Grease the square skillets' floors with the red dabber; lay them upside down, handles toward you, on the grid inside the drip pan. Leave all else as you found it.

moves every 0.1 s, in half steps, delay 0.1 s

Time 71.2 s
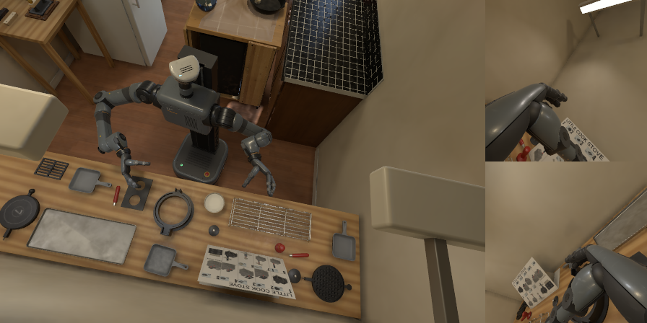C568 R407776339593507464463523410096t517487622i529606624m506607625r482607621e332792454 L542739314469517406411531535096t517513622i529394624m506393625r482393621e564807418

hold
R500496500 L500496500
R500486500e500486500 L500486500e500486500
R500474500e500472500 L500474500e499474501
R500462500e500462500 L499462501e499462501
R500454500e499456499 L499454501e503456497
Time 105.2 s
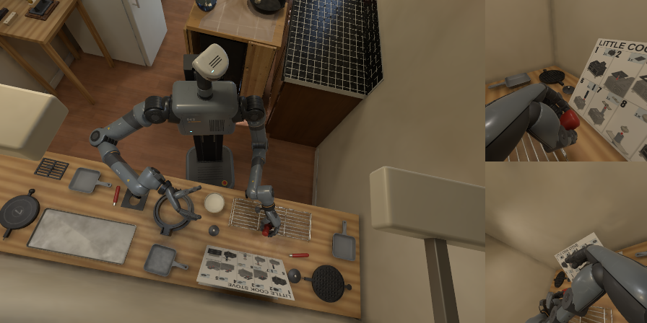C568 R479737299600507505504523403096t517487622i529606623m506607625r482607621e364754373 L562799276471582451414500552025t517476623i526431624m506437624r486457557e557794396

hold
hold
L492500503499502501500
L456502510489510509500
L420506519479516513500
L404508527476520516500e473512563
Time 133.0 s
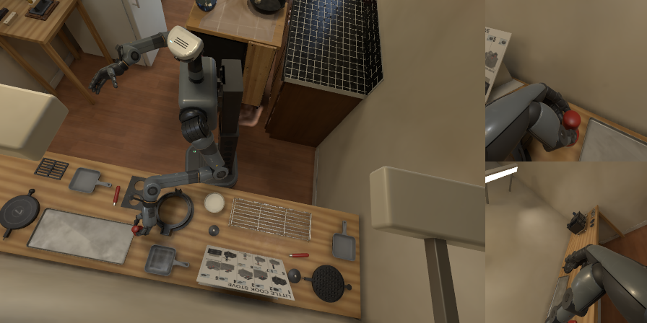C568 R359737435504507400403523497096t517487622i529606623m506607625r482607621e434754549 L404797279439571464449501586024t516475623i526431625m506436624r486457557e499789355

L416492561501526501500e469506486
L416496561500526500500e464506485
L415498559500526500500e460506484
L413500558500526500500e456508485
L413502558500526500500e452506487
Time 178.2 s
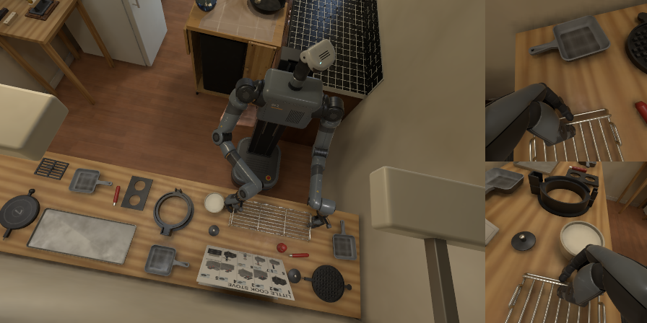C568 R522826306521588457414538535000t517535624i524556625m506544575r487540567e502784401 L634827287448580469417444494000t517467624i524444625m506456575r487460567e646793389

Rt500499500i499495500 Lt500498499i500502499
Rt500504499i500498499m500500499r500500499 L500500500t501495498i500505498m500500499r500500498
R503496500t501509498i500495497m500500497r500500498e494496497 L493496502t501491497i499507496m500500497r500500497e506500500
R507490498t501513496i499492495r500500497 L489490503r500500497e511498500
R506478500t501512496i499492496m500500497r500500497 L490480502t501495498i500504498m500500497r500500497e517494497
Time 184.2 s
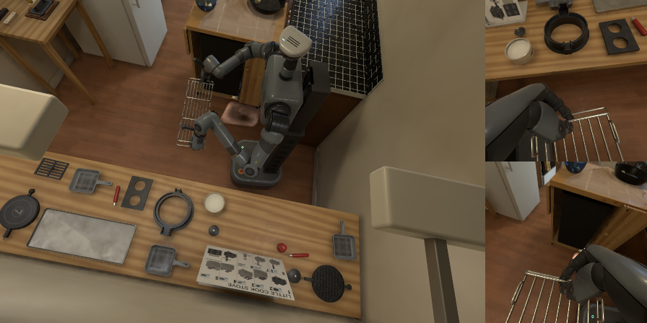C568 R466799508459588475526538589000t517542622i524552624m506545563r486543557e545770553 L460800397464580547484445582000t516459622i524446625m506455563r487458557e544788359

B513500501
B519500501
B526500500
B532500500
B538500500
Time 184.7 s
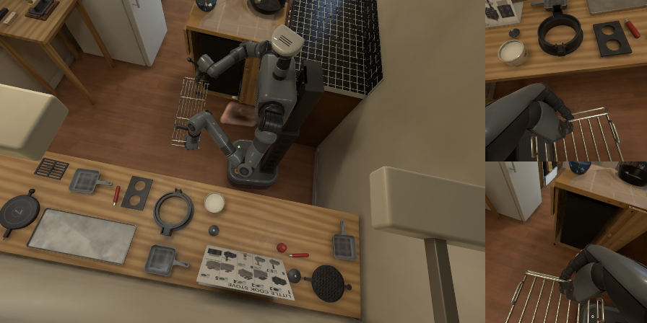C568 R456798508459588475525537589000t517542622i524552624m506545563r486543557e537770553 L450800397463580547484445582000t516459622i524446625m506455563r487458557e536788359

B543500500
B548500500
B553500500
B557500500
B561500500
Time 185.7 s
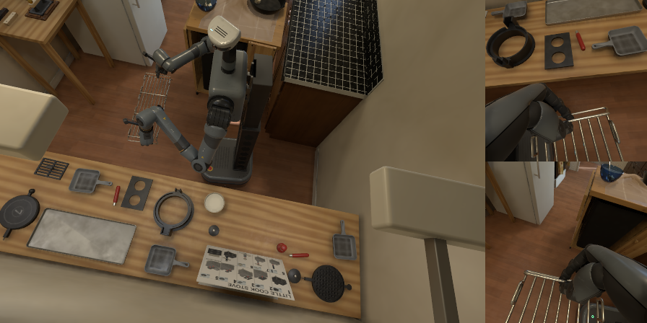C568 R394798512459588475525537589000t517542622i524552624m506545563r486543557e476770557 L388800401463580547484445582000t516459622i524446625m506455563r487458557e476788362

Rt502507498i499488495 B572500500
B572500500
B572500500
B570500500
B568500500
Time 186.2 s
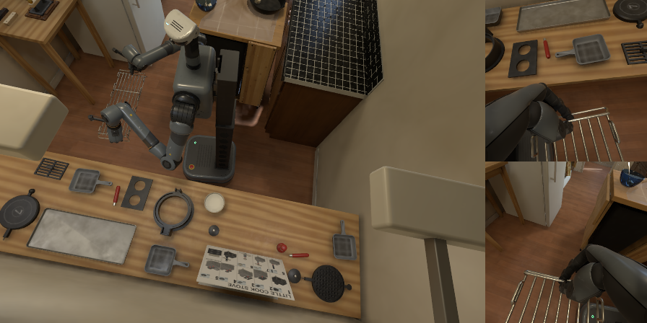C568 R354798514459588475525537589000t517542622i524552624m506545563r486543557e437770559 L348800403464580547484445582000t516459622i524446625m506455563r487458557e436788365

B565500500
B563500500
B559500500
B555500500
B551500500
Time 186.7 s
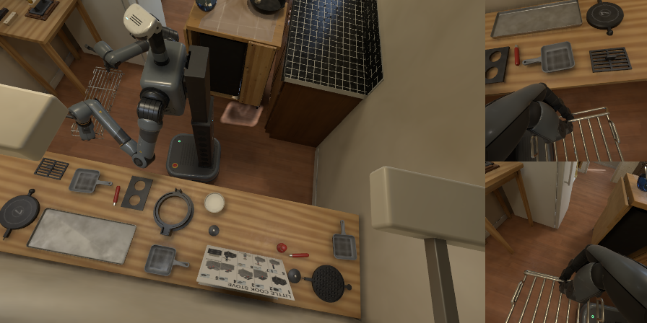C568 R319799516459588475525537589000t517542622i524552624m506545563r486543557e401770561 L313800405464580547484445582000t516459622i524446625m506455563r487458557e401788366

B546500499
B541500499
B535500500
B529500500
B523500500
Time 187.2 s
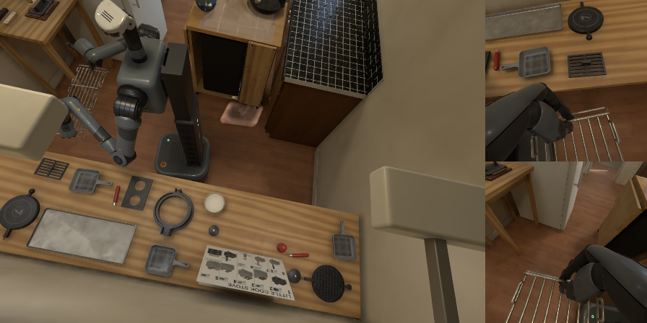C568 R296799517459588475526537589000t517542622i524552624m506545563r486543557e377770562 L290800406464580547484445582000t516459622i524446625m506455563r487458557e376788368

B517500500
B510500500
hold
B501500504
B502500510
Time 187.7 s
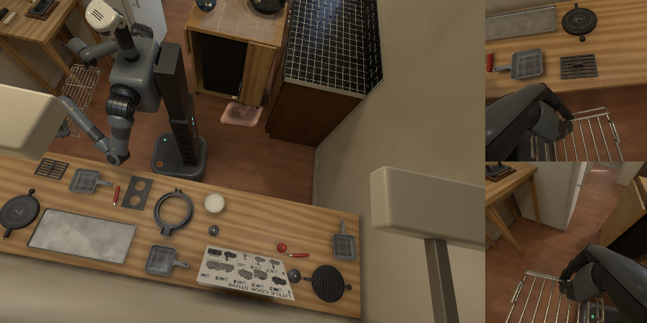C568 R290799518459588475526537589000t517542622i524552624m506545563r486543557e369770563 L284800407464580547484445582000t516459622i524446625m506455563r487458557e368788368

B504500519
B505500527
R496500493 B506500533
L500498500 B507500539
B508500545
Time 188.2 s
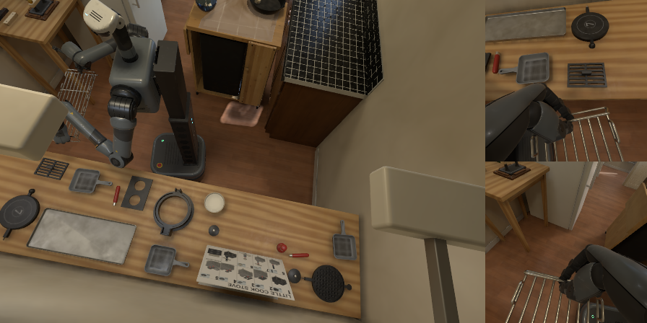C568 R282799507461588471517537591000t517542622i524552624m506545563r486543557e359770559 L286800396459580544477445580000t516459622i524446625m506455563r487458557e373788366

B510500552
R500498494499498499500 L499500501 B511500557
B512500563
L500500500501500501500 B513500568
L500498500 B514501573
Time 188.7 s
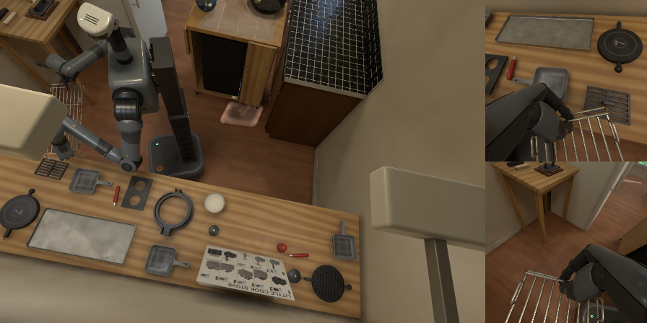C568 R268799478469588464498538593000t517542622i524552624m506545563r486543557e334770547 L296800371451580534461445574000t516459622i524446625m506455563r487458557e386788360

R503498494i499487494 B514501576
B514501579
B515501581
B516501583
B516501584
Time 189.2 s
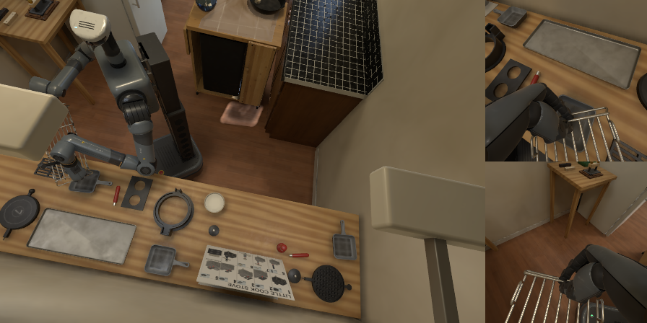C568 R260799435481588456471538588000t517542622i524552624m506545563r486543557e303770520 L317800340443580518441445559000t516459622i524446625m506455563r487458557e406788356

B516501585
B516501586
B516501585
B516501583
L499498501 B515501581
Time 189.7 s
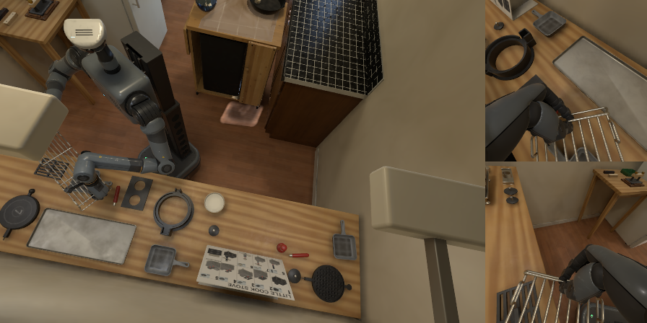C568 R265799388495588453445537575000t517542622i524552624m506545563r486543557e279770482 L349800316440580500426445538000t516459622i524446625m506455563r487458557e429788359

B514501578
B514501575
B514501570
B513501565
B511501560
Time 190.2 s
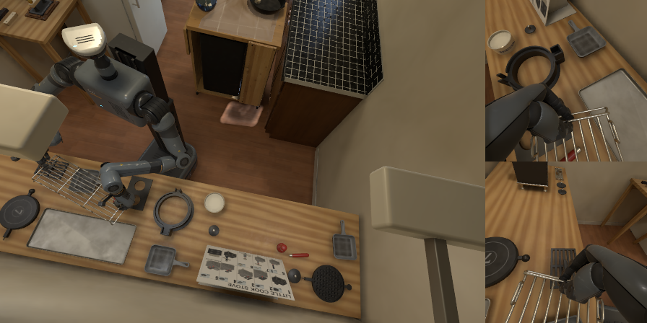C568 R281799349509588453426537556000t517542622i524552624m506545563r486543557e268770443 L382800303443580483418445515000t516459622i524446625m506455563r487458557e447788367

L496498501 B510501555
B510501549
B509501542
R503498500 B507501534
R501498501 B505501528
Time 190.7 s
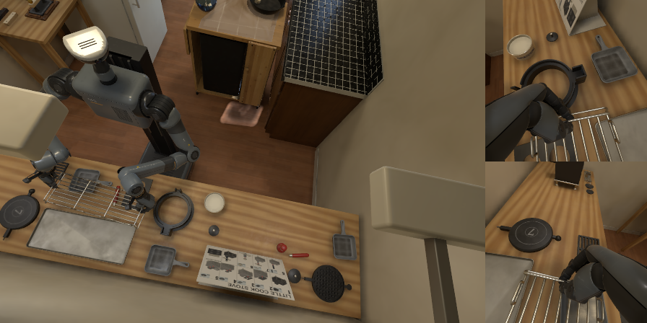C568 R298799326518588456417537541000t517542622i524552624m506545563r486543557e268770414 L407800300447580472417445499000t516459622i524446625m506455563r487458557e459788376

B504501521
L496498501 B503500514
R501498501 L494498500 B501500507
hold
hold
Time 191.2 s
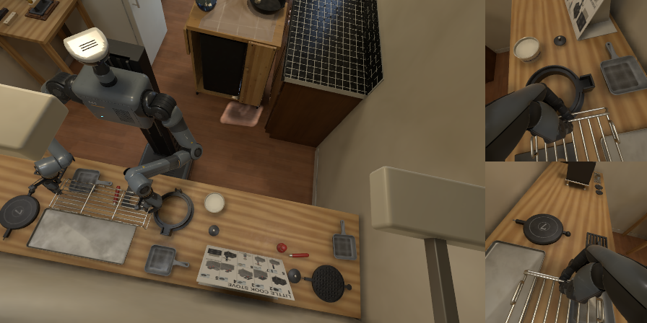C568 R304799320520588457415537536000t517542622i524552624m506545563r486543557e269770404 L414800300449580469417445494000t516459622i524446625m506455563r487458557e462788380

hold
hold
hold
R477498469 L468498469
R450498440 L443498441
R437498427 L428498427
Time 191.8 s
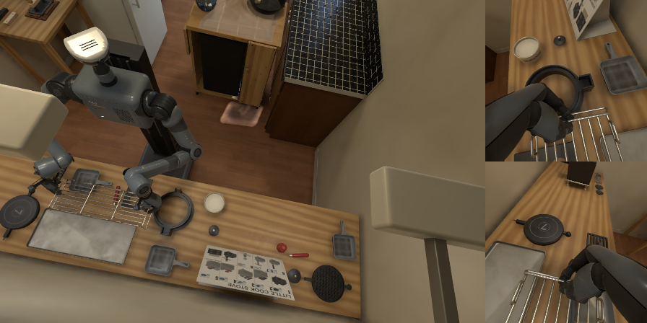C568 R302798318520588457415537536000t517542622i524552624m506545563r486543557e269769403 L412800299449580469417445494000t516459622i524446625m506455563r487458557e460788377

R437500427 L428498427e450480431
R440496430 L431494430e450474434
R441494431 L433494434e445472438
R441498431 L433498434e444470446
R444508434 L436506437e447472451
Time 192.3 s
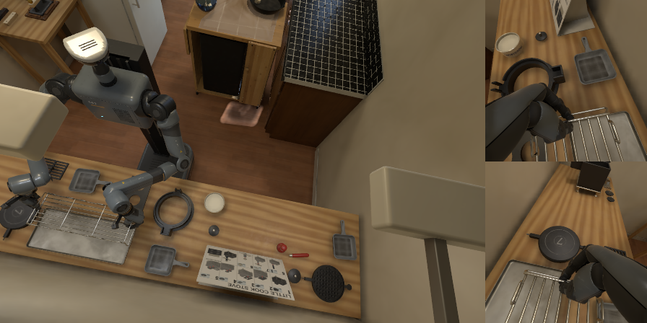C568 R284799299520588457415537536000t517542622i524552624m506545563r486543557e269764395 L394800280449580470417445494000t516459622i524446625m506455563r487458557e446782359

R461530454 L451528455e463484475
R483550475 L471548475e479498496
R498558490 L487556490e492508509
R504554499 L494554500e497512511
R506534500 L494534503
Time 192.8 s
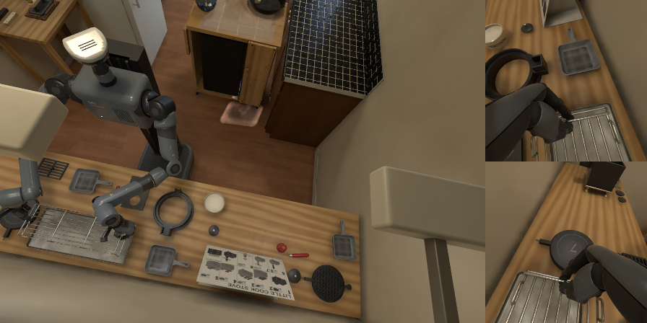C568 R275809289520588457415537536000t517542622i524552624m506545563r486543557e271763389 L384810269449580469417445494000t516459622i524446625m506455563r487458557e438779353

L494512500
R504500499
hold
R506498497499498499500 L496496499500500503500
R505504480 L494502483
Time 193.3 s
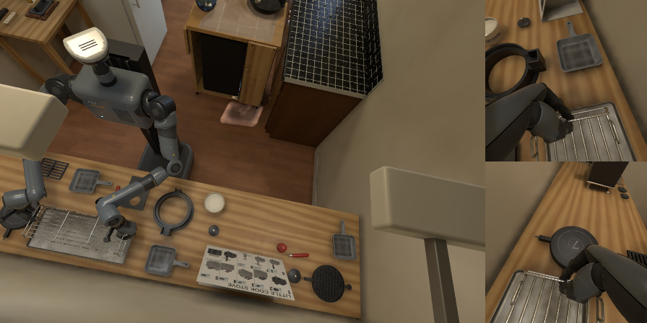C568 R275813289520588457415537536000t517542622i524552624m506545563r486543557e272765390 L384815269449580469417445494000t516459622i524446625m506455563r487458557e438780354

R504510465 L492508468
R504516465 L492514468
R505520474 L494518477
R506522489 L496522490
R506520497 L493520499
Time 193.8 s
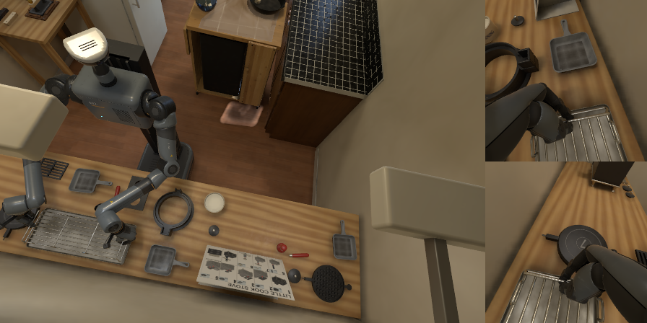C568 R274817282520588457414537536000t517542622i524552624m506545563r486543557e276765384 L384819263449580469417445493000t516459622i524446625m506455563r487458557e436777351

R506522500 L493520502
R506524500e501502501 L494522500
R507524498 L494522500
R506520497 L493520502
R507512498 L493512502
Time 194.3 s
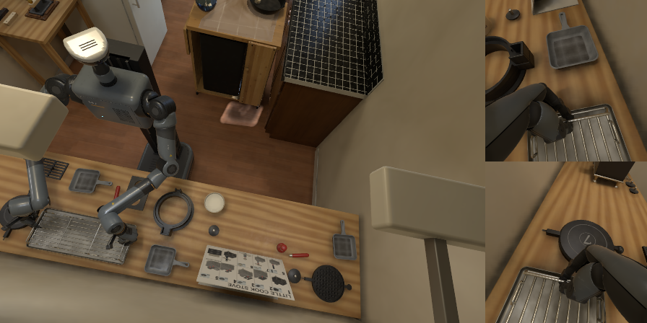C568 R274824282520588457414537536000t517542622i524552624m506545563r486543557e277766384 L384825263449580469417445494000t516460622i524446625m506455563r487458557e435778352

hold
R507502498t501508497i499489495 L493506502
hold
Rt501507497 Lr500499500
Rt501501498i500495497m500499502r500499502 Lt502496498i500506497m500500503r500500502
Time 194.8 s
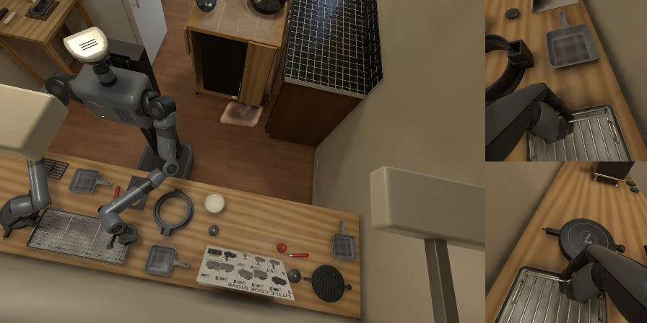C568 R274825282520588457414537536000t517543622i524553624m506545563r486543557e278766384 L384826263449580469417445494000t516461623i524448625m506455563r487458557e435778352

Rt501491501i501506500m500498507r500498506 Lt501506500i501494499m500500506r500502506
Rt500484502i501514501m500500508r500499507 Lt501513501i502485500m500501510r500501507
Rt500484502i501514501m500501507r500499506 Lt500514501i501485500r500501506
Ri501513501m500500505r500499505 Lt500509501i501486501m500500505r500501505
Ri501505500 Li501496500
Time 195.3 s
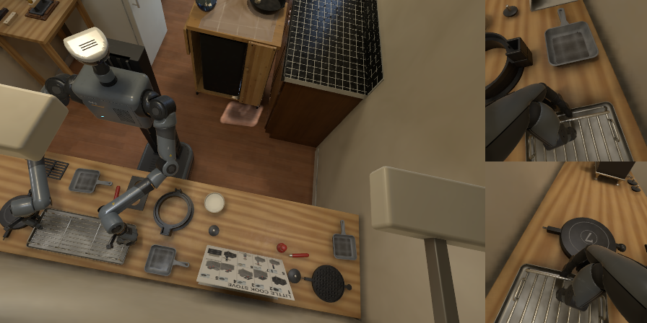C568 R275825282521588457414538535012t517527624i525566625m506544572r487541564e278766384 L383827263448580469417444494012t517473623i525434624m506456573r487459565e434778353

Ri500501500 Lm500500501
Ri500498500m500500501r500500501 L503500500i500502500
R494498500r500500501 L514498497
R487492502 L525492494
R490478502 L520478497
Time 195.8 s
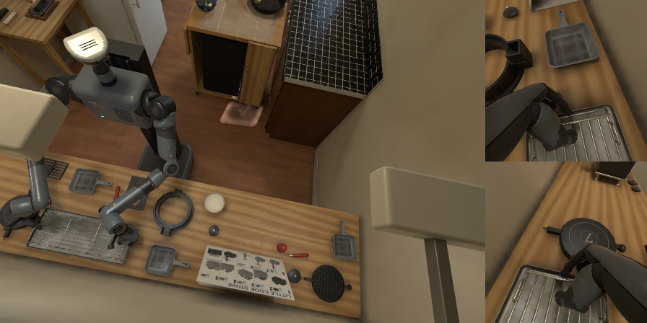C568 R274825282521588457414538535015t517525624i525568625m506544575r487540567e278766384 L385826263448580469417444494015t517475624i525432625m506456575r487460567e435778353

R499464501 L508464500e513494493
R501452501r500500499 L503452500e510490490
R500444503499500501500 L504442501e508490491
R499434516497494506500 L520434508496504496500e520494497
R498430531494490511500 L541434515493508490500e538498504
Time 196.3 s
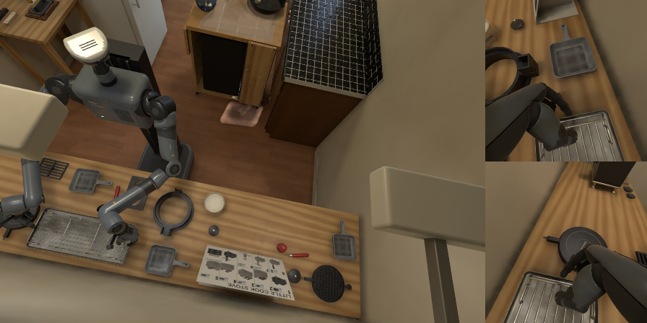C568 R274813282520587456414537534015t517525624i525568625m506544575r487540567e275764385 L388814263448580469417444495014t517475624i525432625m506456575r487460567e438777351

R496440547489484517500 L565446525487512485500
R499454558486480520500 L584460531483514480500
R504464562485478521500 L591468536480516478500
R508466561483478523500e459478580 L588470536480518478500
R511468558482478521500e463470578 L580470536479520479500e590492551
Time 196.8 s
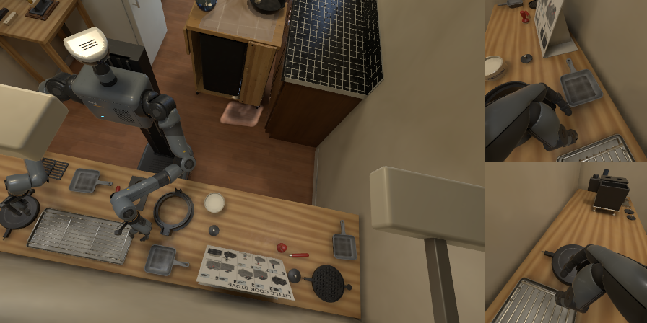C568 R273799296513585448404524515015t517525624i525568625m506544575r487540566e264761401 L408801270458583463410460513014t517475624i525432625m506456575r487460567e455779358

R518468556480478520500 L574468536476520479500
R523468556479478519500 L566470539474518481500
R528468558479476516500 L557470539474518483500
R532468556478476514500 L547470540472518486500
R532472550478480514500e497484572 L539470543470518488500e566472575
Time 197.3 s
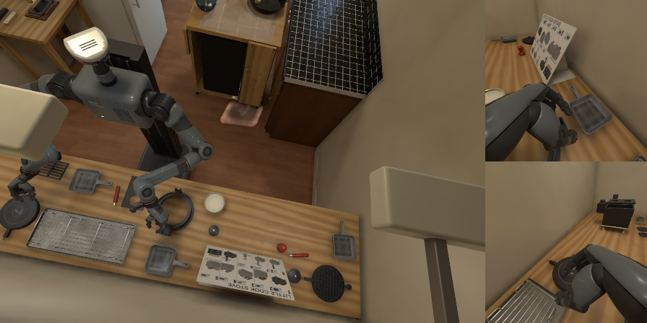C568 R279789312511575435401507491015t517525624i525568625m506544575r487540566e256752422 L427793279464579450409482537014t517475624i525432625m506456575r487460567e478775375

R520482531486488509500e503502545 L532470545472518489500e560466578
R507494510 L525472544473516490500e549466576
L513484527483510495500
L504496507494504497500
L500500497
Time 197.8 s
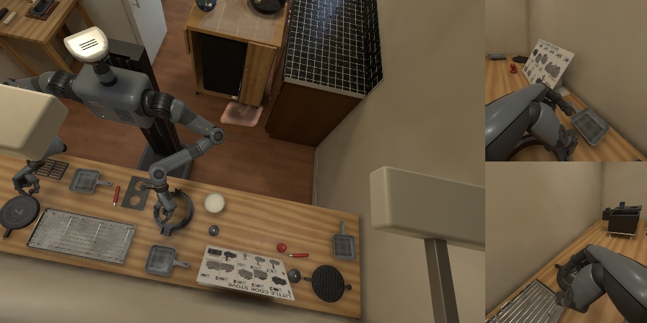C568 R283785317512570430401500483015t517525624i525568625m506544575r487540566e256750432 L434786289463570439414499551014t517475624i525432625m506456575r487460567e492768394

hold
hold
B498500504
B495500510
B492500519
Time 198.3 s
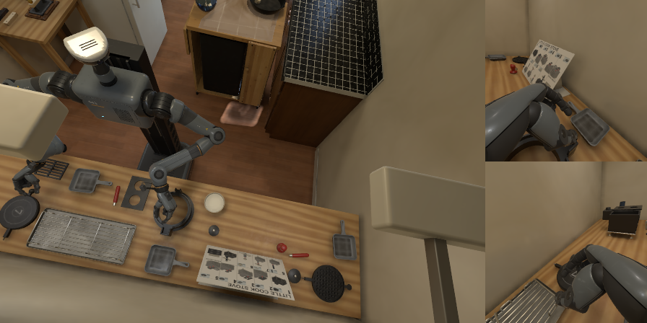C568 R283786317513570430401501483015t517525624i525568625m506544575r487540566e256750432 L435786289463570439414499551014t517475624i525432625m506456575r487460567e492768394

B488500527
R503498500 B485499534
L503498503 B482499541
B479499546
L500500503 B476499551
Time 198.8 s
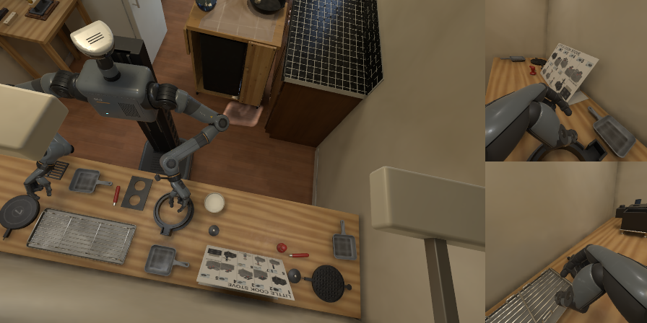C568 R299786313521570432404501471015t517525624i525568625m506544575r487540566e258750425 L453786305471570435408499540014t517475624i525432625m506456575r487460567e497768413

R500500503500498500500 L500500503 B473499557
B471498563
R501498501 B469498568
B467498572
B465497574
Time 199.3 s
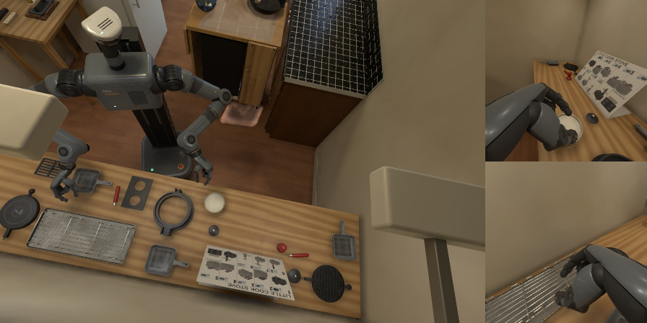C568 R331786313537570439414500449015t517525624i525568625m506544575r487540566e263750412 L482786341487570430402499518014t517475624i525432625m506456575r487460567e499767455

L500498503 B464497578
B463497579
B462497579
R500500500 B461497581
B461497582
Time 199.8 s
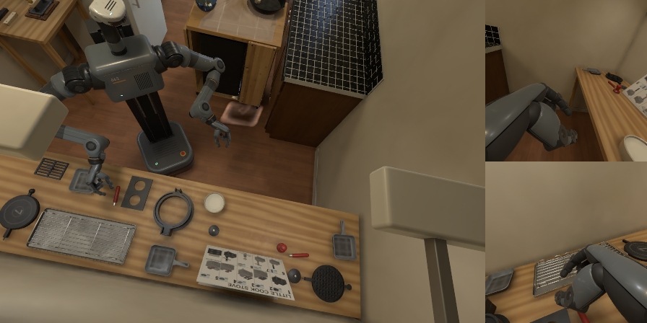C568 R369786324553570453433500425015t517525624i525568625m506544575r487540566e275750398 L505786395508570429401499487014t517475624i525432625m506456575r487460567e488767509

B462497582
B463497581
B463497580
B464497577
B465497573
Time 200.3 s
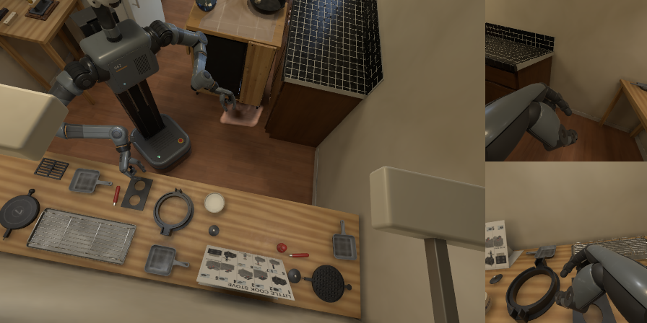C568 R404786346565570472460500408015t517525624i525568625m506544575r487540566e292750388 L511786456530570436410499457014t517475624i525432625m506456575r487460567e459767559

B467497569
B469497565
L500500497 B471498560
R499502499 B473498555
L500500497 B476498550
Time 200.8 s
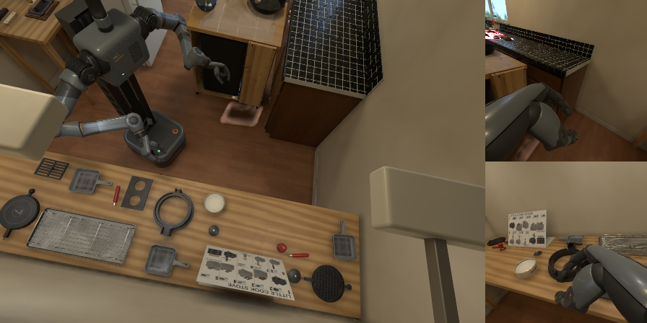C568 R426786372570570489484500401015t517525624i525568625m506544575r487540566e308750383 L501786506545570445423499436014t517475624i525432625m506456575r487460567e424767592

R499500499 B479498545
B483498537
R500500497 B486499530
L501500496 B489499525
B492499519
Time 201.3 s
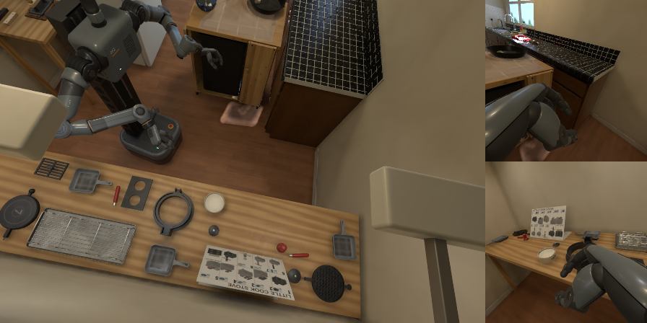C568 R435786389571570500499500400015t517525624i525568625m506544575r487540566e317750383 L490786533553570453434499425014t517475624i525432625m506456575r487460567e399767608

B495499512
R500502497500502500500 L501500499
R500502497 B503499502
B509499501
B515499502
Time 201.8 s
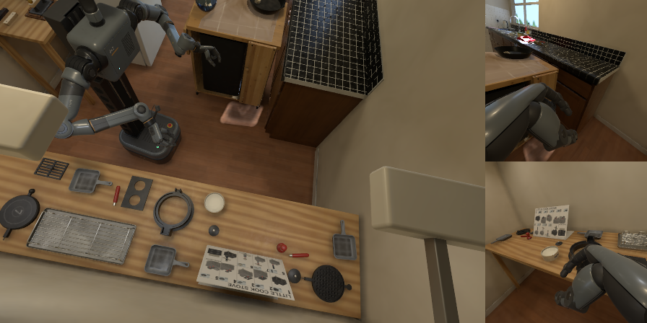C568 R436785391571570501501500400015t517525624i525568625m506544575r487540566e319750383 L488786536554570454436499423014t517475624i525432625m506456575r487460567e394768610

B520499504
B525499506
B529499506
B534500506
B539500506
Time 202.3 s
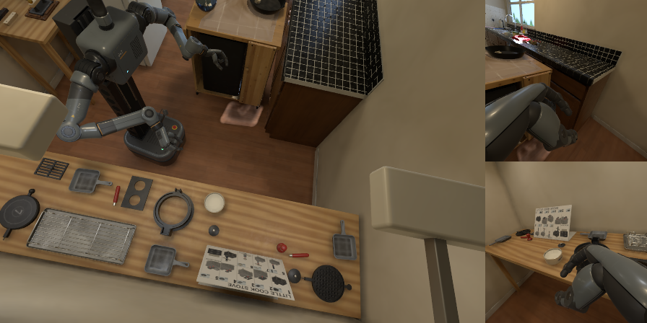C568 R447786385571570500499500400015t517525624i525568625m506544575r487540566e328750379 L501786529554570453435499424014t517475624i525432625m506456575r487460567e406768605

B544500506
B548500505
B552501504
B555501504
B558501502
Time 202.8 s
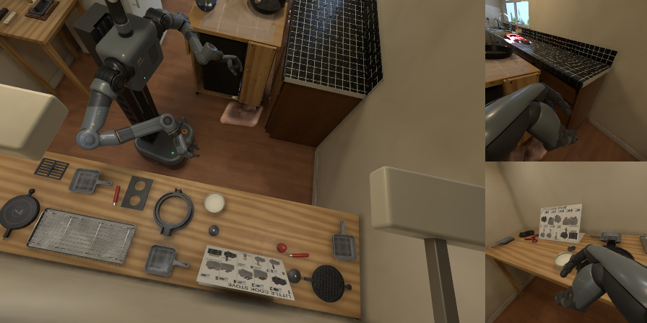C568 R471786376571570500499500400015t517525624i525568625m506544575r487540566e351750371 L526786520553570453435499424014t517475624i525432625m506456575r487460567e430768596

B562501501
B565501500
B568501499
B569501497
B571501496
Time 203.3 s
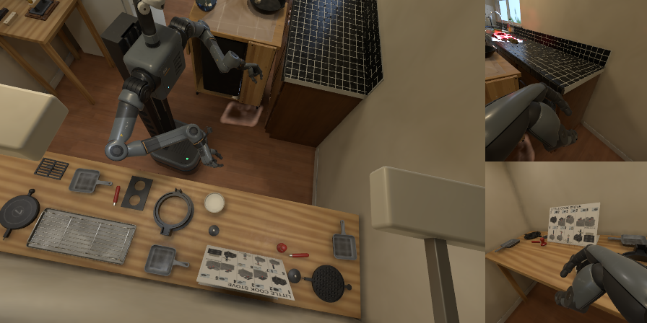C568 R504786363571570499499500400015t517525624i525568625m506544575r487540566e383750359 L559786507553570453434499425014t517475624i525432625m506456575r487460567e462768584

L500500500 B572501495
B572501495
B573501494
B573500494
B574500493
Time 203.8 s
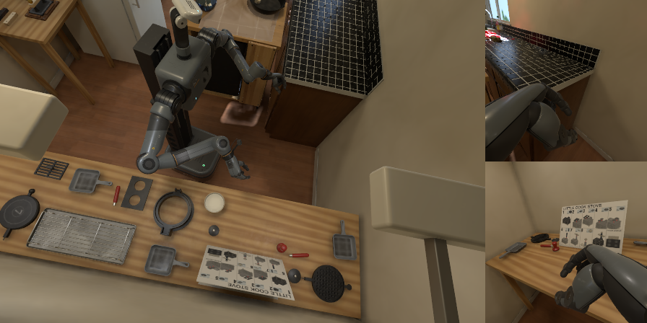C568 R540786348571570499498500400015t517525624i525568625m506544575r487540566e419750345 L597786491553570452433499425014t517475624i525432625m506456575r487460567e501768569

B573500495
B571500496
B570500496
B568500496
B565500496
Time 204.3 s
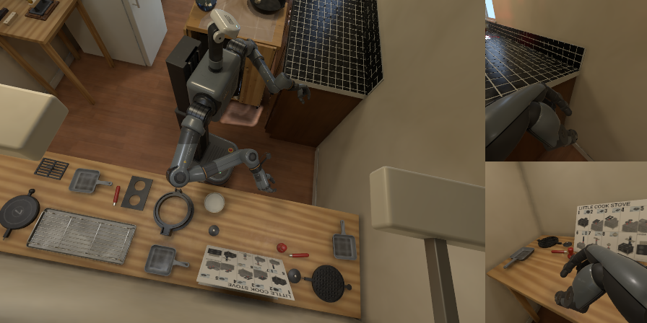C568 R575786331571570497496500400015t517525624i525568625m506544575r487540566e454750330 L634786473552570451432499427014t517475624i525432625m506456575r487460567e540768554

B563500496
B561500496
B557500496
B554500496
B550500497
